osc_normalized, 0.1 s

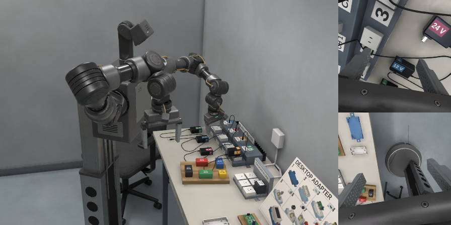R 331 -350 501, 0 0 -100, -77 -64 0, 110. L 358 511 119, 4 21 -98, -70 -69 -18, 82. Base. Camera 716 -1465 1179, -28 86 -43, 95 31 1

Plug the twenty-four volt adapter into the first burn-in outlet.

[0.000, 0.000, 0.000, 0.000, 0.000, 0.000, -1.00, -0.020, -0.071, -0.036, 0.048, 0.071, -0.055, -0.48, 0.000, 0.000, 0.000]
